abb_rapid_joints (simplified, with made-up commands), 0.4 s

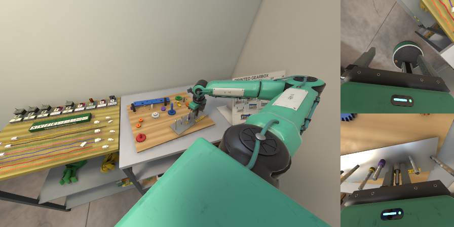R joints 86 101 -101 117 -96 76 24, 366 -559 48, 0 0 -100, -12 -99 0, 18. L joints 110 57 -96 109 104 -97 52, 534 299 267, 0 0 -100, 0 -100 0, 110. Torso joints 639. Base. Head -46 44. Camera 111 -60 584, 50 -51 -70, -72 -70 0
T_ROB_R: MoveAbsJ [85.9,100.6,-101.3,117.2,-96.4,76.1,24.3], v10, fine, tool0;
T_ROB_R: g_MoveTo 17.6;
T_ROB_L: MoveAbsJ [110.0,57.3,-95.8,108.8,103.8,-97.0,51.8], v10, fine, tool0;
T_ROB_L: g_MoveTo 110.0;
Set_torso [639.1];
Set_base [0.0,0.0,0.0];
Set_head [-45.7,44.0];

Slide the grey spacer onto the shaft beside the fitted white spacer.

T_ROB_R: MoveAbsJ [86.6,101.2,-99.3,117.8,-95.3,78.6,23.9], v40, fine, tool0;
T_ROB_R: g_MoveTo 28.7;
